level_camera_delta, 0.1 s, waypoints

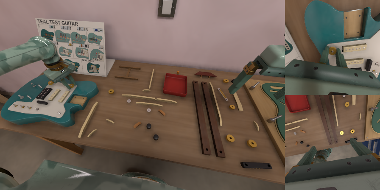R 317 239 198, 0 100 0, 98 0 -17, 110. L -382 437 409, 0 100 0, -51 0 -86, 22. Base. Head 10 52. Camera 1360, 0 79 62, 100 0 0

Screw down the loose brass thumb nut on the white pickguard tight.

R500500500 L500499501500506500478 B500500500 E500500
